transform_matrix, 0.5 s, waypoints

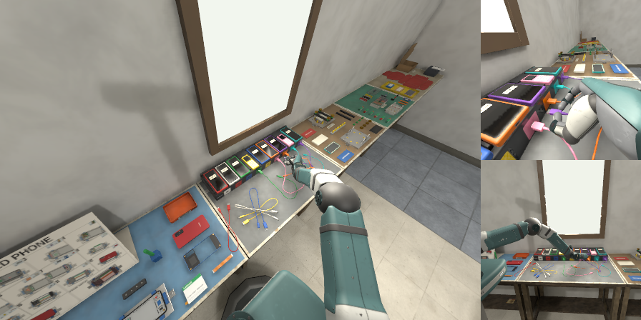R 614 564 61, 3 74 -67, 100 -2 2, 2, tips 19 33 108, 19 56 109, 7 45 62. Base. Head 52 50. Camera -13 234 825, 40 51 -77, 79 -62 0
matrix: 0.000 1.000 0.031 0.614 0.667 -0.023 0.744 0.564 0.745 0.021 -0.667 0.061; gripper: 0.002; thumb: 0.019 0.033 0.108; index: 0.019 0.056 0.109; middle: 0.007 0.045 0.062
base: 0.000 0.000 0.000
head: 0.908 0.873

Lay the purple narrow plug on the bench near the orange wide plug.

matrix: 0.010 0.999 0.040 0.652 0.668 -0.036 0.743 0.584 0.744 0.020 -0.668 0.064; gripper: 0.000; thumb: 0.019 0.046 0.101; index: 0.021 0.044 0.102
